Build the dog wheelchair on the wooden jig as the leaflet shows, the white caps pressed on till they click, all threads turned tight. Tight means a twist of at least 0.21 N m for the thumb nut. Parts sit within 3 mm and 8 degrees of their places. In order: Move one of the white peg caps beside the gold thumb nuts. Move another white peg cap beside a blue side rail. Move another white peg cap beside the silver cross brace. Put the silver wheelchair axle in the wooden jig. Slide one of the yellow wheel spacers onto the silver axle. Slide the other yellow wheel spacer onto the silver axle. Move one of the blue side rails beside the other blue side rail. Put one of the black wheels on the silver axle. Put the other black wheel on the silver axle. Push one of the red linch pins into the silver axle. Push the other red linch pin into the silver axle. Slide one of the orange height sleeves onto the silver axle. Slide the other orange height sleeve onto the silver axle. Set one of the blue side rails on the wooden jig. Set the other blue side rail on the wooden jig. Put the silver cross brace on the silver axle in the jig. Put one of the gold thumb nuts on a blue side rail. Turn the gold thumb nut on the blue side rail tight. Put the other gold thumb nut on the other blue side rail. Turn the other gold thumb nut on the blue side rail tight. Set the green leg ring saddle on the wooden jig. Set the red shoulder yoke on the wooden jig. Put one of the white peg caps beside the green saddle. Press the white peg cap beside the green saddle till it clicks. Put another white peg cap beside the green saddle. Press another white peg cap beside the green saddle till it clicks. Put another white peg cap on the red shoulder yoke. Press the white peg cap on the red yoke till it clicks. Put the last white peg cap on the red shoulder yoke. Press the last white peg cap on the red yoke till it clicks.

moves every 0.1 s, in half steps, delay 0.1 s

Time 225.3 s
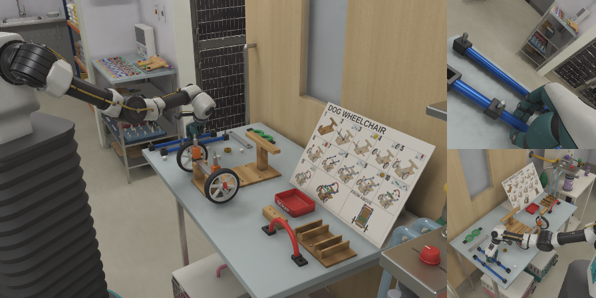C525 R461685651500600500456500590016t515531624i523562625m506562626r490541566l479539559e415620581

Rt500502500i500495500m500494500
Rt500505499i500498499m500498499
Rt501512496i499496498m500496497r500500497l500501498
Rt502519493i499494497m500494496l501500497
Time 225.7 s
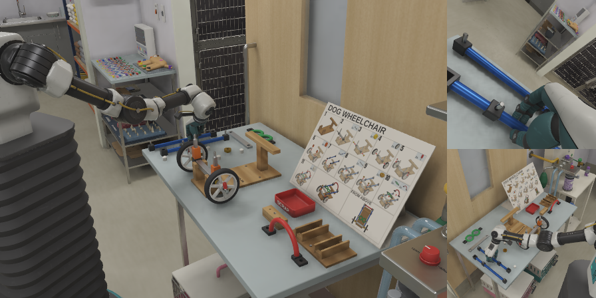C525 R461685651500600500456500590013t515531625i524559626m506559626r490541566l479539559e415620581

R497492499i499493497m499493496r500500497l501501497
R497482499t501517494i499491497m499491496r500500497l501501498
R497468499i498490497r500500497l501501498
R497456499r500500497l500500498
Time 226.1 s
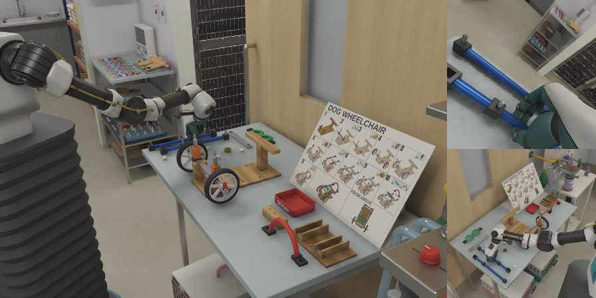C525 R461683651500600500456500590011t515534624i524560625m506560625r490541562l479540556e415620581

R497458499i498491497r500500497l500500498
R497474499
Rr500501497l500501498
hold
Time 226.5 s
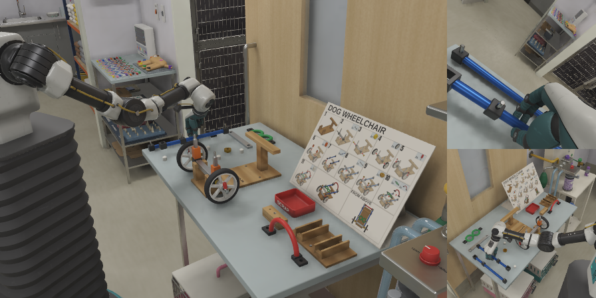C525 R461678651500600500456500590011t515534624i524559625m506560625r490541559l479540553e415622579

hold
R497470499r499501498l500501499
R498444496
R502416490
R506400484
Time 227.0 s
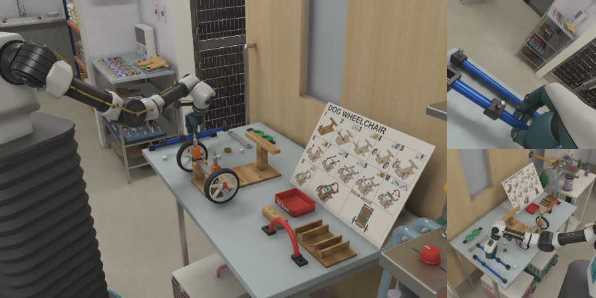C525 R461671651500600500456500590011t515534624i524559625m506560625r490542556l478542551e415622578

R514392478501500502500
R519392471
R527402459
R533408449
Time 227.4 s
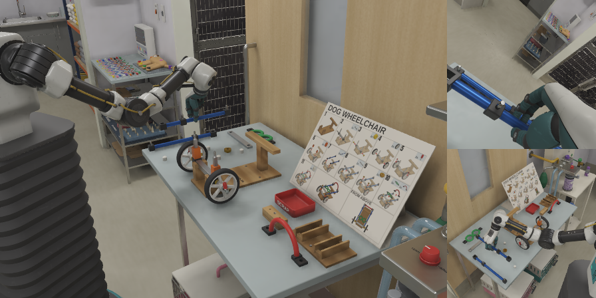C525 R464653647500600500456499590011t515534624i524559625m506560625r490542556l478542551e419620576

R542422438
R548436429
R554456419
R559474414
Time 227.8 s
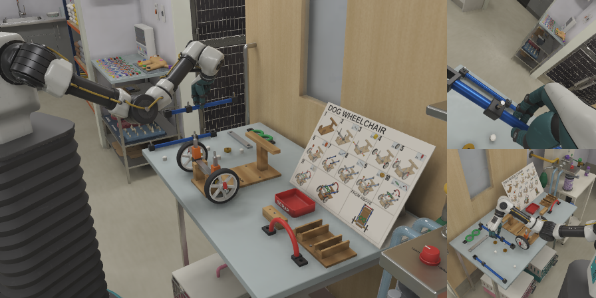C525 R473638635500600500456500590011t515534624i524559625m506560625r490542556l478542551e428616568

R561492414
R561504414
R560512412
R559516414
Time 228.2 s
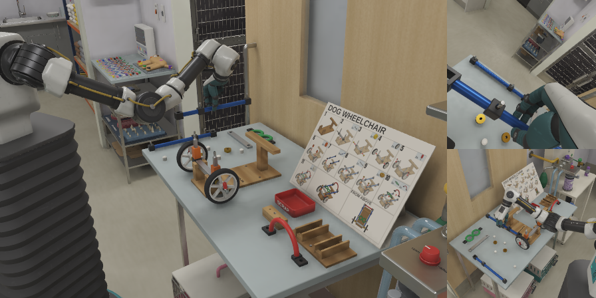C525 R486635618499600500456499590011t515534624i524559625m506560625r490542556l478542551e436611557

R549514426
R540510439
R523508460
R511508477
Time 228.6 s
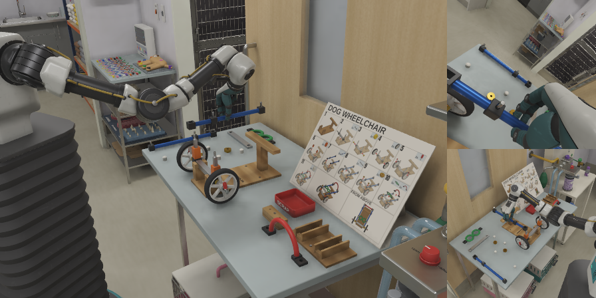C525 R497639603499600501456499590011t515534624i524559625m506560625r490542556l478542551e441606549

R502504490
hold
hold
hold
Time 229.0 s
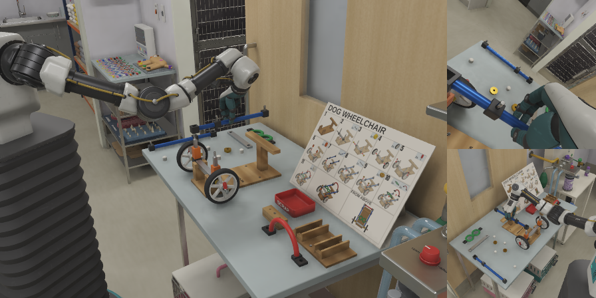C525 R499641600499600500456499590011t515534624i524559625m506560625r490542556l478542551e441605548

hold
hold
R494496501
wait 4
R496496500
R496502500
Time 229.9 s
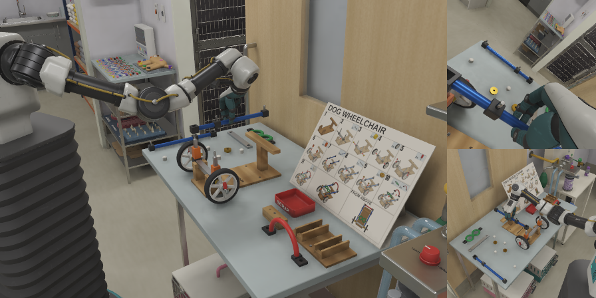C525 R499641600499600500456500590011t515534624i524559625m506560625r490542556l478542551e441605548

R496508500
R496510500
R496510500
R495514498
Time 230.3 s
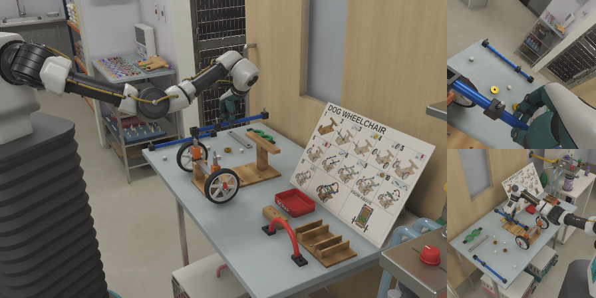C525 R499643600499600500456500590011t515534624i524559625m506560625r490542556l478542551e441606548

R495520498
R494516501
R495506503
R494500501
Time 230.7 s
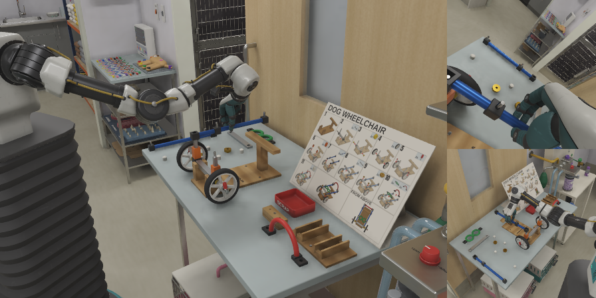C525 R499647600499600500456500590011t515534624i524559625m506560625r490542556l478542551e440607549

R494496496
R496496495
R499496494
R500498500t503516495i498490497r500501500
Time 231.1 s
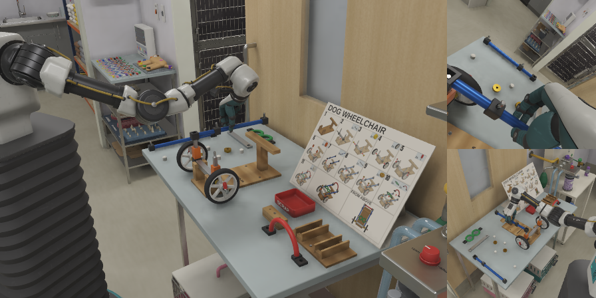C525 R499648600500600500456500590011t515534624i524559625m506560625r490542556l478542551e440608548

R499498503
R495496504
R492496502
R490496498
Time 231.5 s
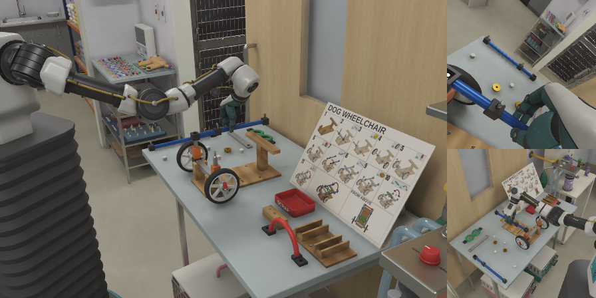C525 R499648600499600500456499590011t515533624i523559626m506559625r490543556l478542551e440607549

R493496494
R497496495
R500498496
R500498500
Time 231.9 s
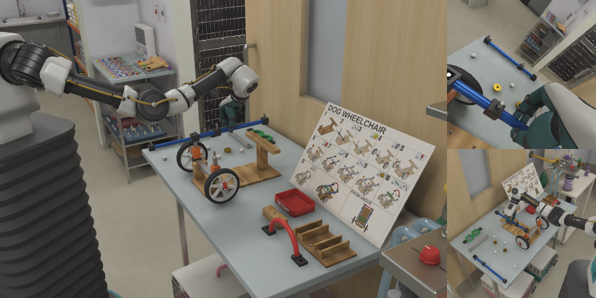C525 R499648600499600500456500590011t515533624i523559626m506559625r490543556l478542551e440607548

R497496504
R495496503
Rt501518494m500493497l500500499
R495496498
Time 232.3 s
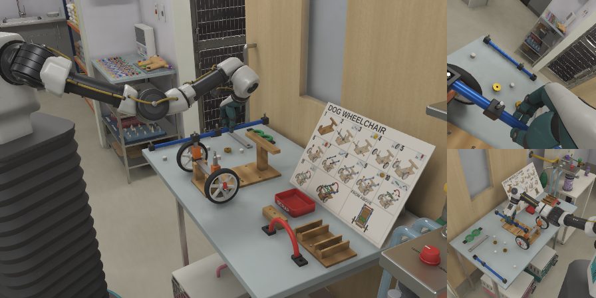C525 R499649600499600500456500590011t515533624i523559626m506559625r490543556l478542551e440607549

hold
hold
R496498500
R494502501
R493504499
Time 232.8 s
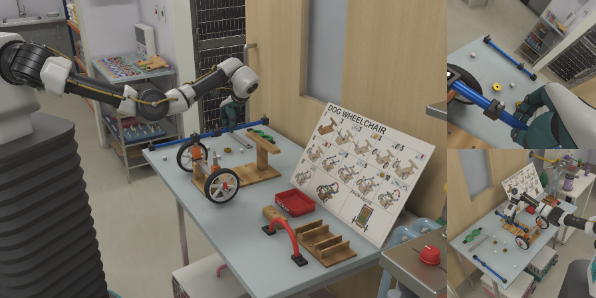C525 R499649600499600500456500590011t515533624i523559626m506559625r490543556l478542551e440607549

R494504496
R496502497
R498502496
R497504499
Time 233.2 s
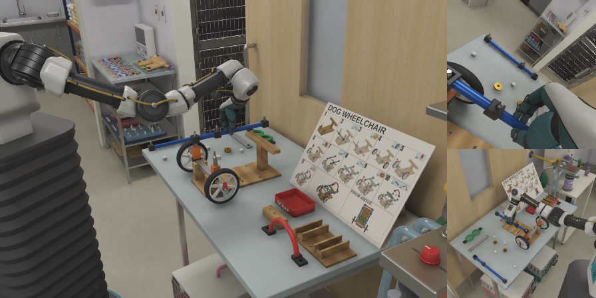C525 R499651600499600500456499590011t515533624i523559626m506559625r490543556l478542551e440608549

R496504502
R495502503
R494502501
R495504498
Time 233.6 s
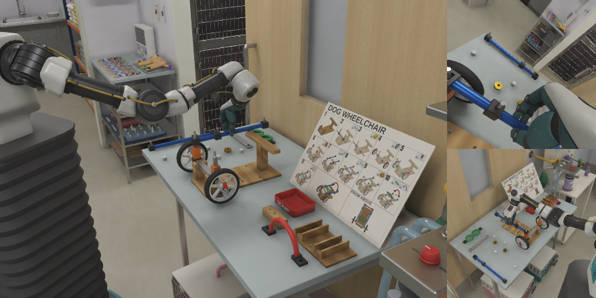C525 R499652600499600500456500590011t515533624i523559626m507559625r490543556l478542551e439608549

R494504496
R496504495
R498504496
R497502499
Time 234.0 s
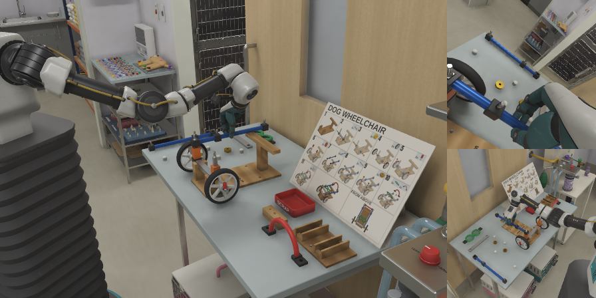C525 R499654600499600500456500590011t515533624i523559626m507559625r490543556l478542551e439609549

R496502500
hold
R496498500
hold
hold
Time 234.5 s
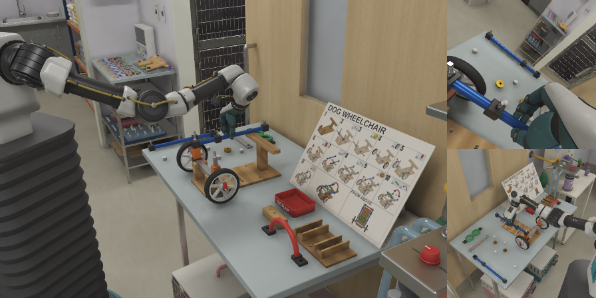C525 R499655600500600500456500590011t515533624i523559626m507559625r490543556l478542551e439609550

hold
R496496500
hold
Rt502513496i499493497m499494498
Rt501504499i500498499m500498499
Rt500499500i500501500m500501500
Rt500497500i500503500m500503500
Rt500495500i500505500m500505500
Rt500492500i500510500m500509500r500498503l501498504
